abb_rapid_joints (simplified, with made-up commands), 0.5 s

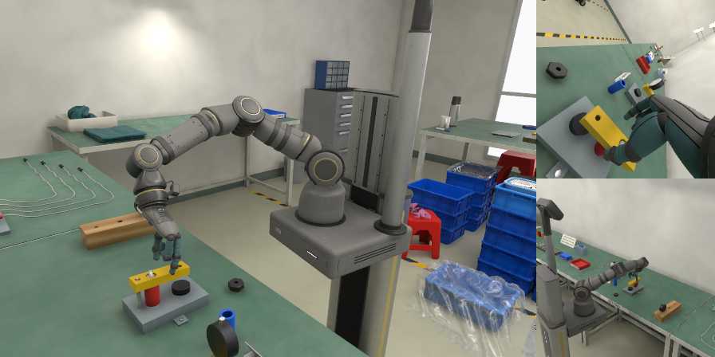R joints 37 56 58 75 -8 62 -96, 552 88 910, 17 3 -99, -17 99 0, 36, tips 13 6 105, 13 73 106, 6 37 62. Torso joints 511. Base. Camera 744 762 1324, -52 -79 -32, -84 54 3
MoveAbsJ [36.8,56.4,58.4,75.1,-8.4,62.0,-96.3], v10, fine, tool0;
g_MoveTo 36.0;
Set_thumb [12.7,6.2,104.5];
Set_index [12.6,73.1,105.6];
Set_middle [5.6,36.5,61.9];
Set_torso [511.3];
Set_base [0.0,0.0,0.0];

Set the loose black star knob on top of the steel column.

MoveAbsJ [48.8,48.5,65.3,100.3,-7.0,60.1,-98.8], v300, fine, tool0;
g_MoveTo 37.0;
Set_thumb [12.8,5.3,104.5];
Set_index [12.6,73.7,105.5];
Set_middle [5.7,36.5,61.3];
Set_torso [510.3];
Set_base [-0.1,0.0,0.0];
